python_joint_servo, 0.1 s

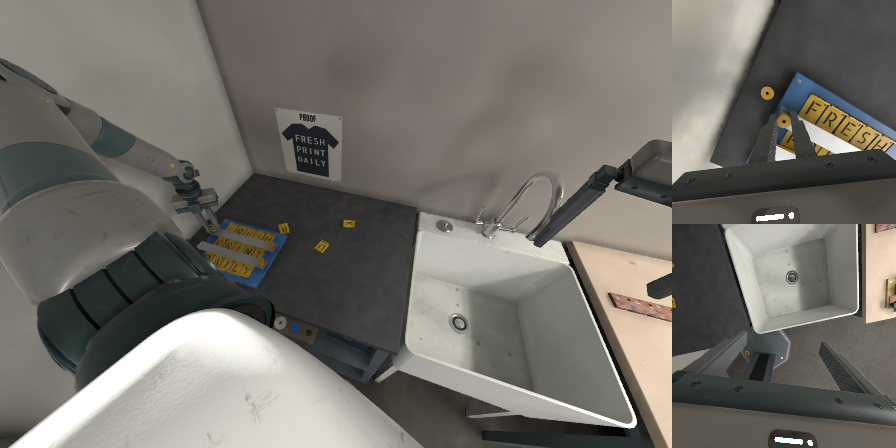R joints 115 36 -93 114 -67 92 -102, 504 -138 416, 0 0 -100, 0 -100 0, 128. L joints 3 104 -62 88 -61 34 32, 256 779 48, 0 0 -100, 85 -52 0, 22. Torso joints 862. Base. Head 39 48. Camera 116 52 705, 52 42 -75, 63 -78 0
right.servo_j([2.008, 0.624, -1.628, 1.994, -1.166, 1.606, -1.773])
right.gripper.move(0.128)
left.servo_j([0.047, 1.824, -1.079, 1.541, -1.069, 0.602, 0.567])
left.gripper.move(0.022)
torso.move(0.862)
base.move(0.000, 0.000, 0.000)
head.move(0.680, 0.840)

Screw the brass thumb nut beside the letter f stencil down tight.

left.servo_j([0.132, 1.811, -1.133, 1.540, -1.113, 0.627, -0.003])
left.gripper.move(0.012)
